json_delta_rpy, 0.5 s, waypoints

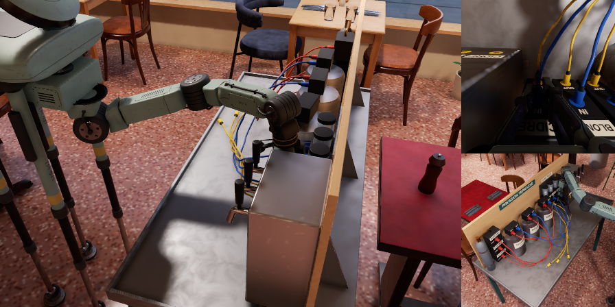R 887 -71 171, 16 1 -99, -2 100 0, 15. Base. Camera 978 -901 922, -24 75 -62, 95 30 0

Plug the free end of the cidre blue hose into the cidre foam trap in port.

{"arm": {"position": {"x": 6.6, "y": 1.0, "z": -0.1}, "rotation": {"roll": 0.2, "pitch": -0.9, "yaw": 0.1}, "grip": 0.00}, "base": {"forward": -0.1, "left": 0.0, "turn_left": 0.0}}
